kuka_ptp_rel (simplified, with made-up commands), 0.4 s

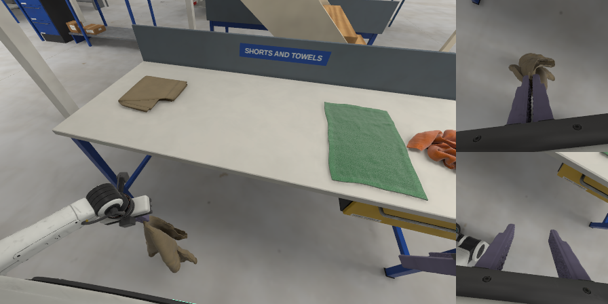R joints 60 109 -81 139 -104 56 22, 297 -389 914, 26 7 -96, 22 -98 -1, 60. L joints -4 52 -27 110 -147 72 60, 359 350 704, 20 6 -98, 42 -91 3, 4. Torso joints 400. Base. Head 9 49. Camera 147 12 1366, 65 10 -75, 15 -99 0

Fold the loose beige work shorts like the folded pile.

R: PTP_REL {A1 -0.47, A2 0.08, A3 -1.14, A4 -0.42, A5 -1.29, A6 -3.95, A7 -4.57}
L: PTP_REL {A1 2.82, A2 5.34, A3 -0.22, A4 5.44, A5 4.04, A6 0.10, A7 -9.72}
L: GRIP(0.0)
